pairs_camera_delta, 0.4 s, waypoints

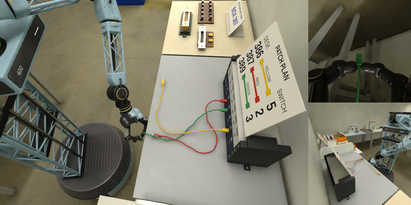R -70 186 960, 37 83 41, 75 -53 40, 7, tips 0 -17 158, 30 124 158, 0 13 161, -30 124 158. Camera 1625, -9 -54 -83

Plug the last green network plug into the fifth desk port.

position x=+0 y=+0 z=+0 grip=-7 thumb thumb_x=+0 thumb_y=+14 thumb_z=-9 index index_x=+0 index_y=-8 index_z=+7 middle middle_x=+0 middle_y=-23 middle_z=-16 ring ring_x=+0 ring_y=-8 ring_z=+7
